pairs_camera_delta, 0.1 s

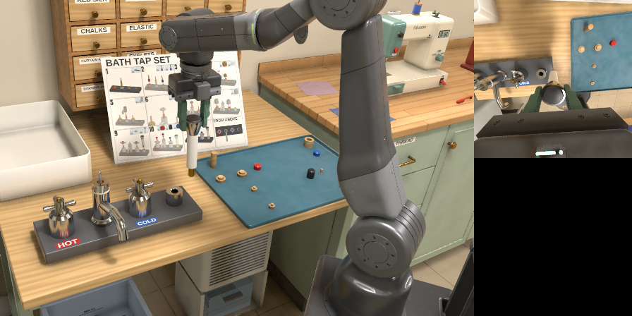R -102 -81 1143, -9 85 51, 86 -20 48, 43. Camera 760, 9 -86 -51

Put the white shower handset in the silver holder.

position x=-28 y=+17 z=-23 rotation rx=-0.2 ry=-0.2 rz=+0.2 grip=-10
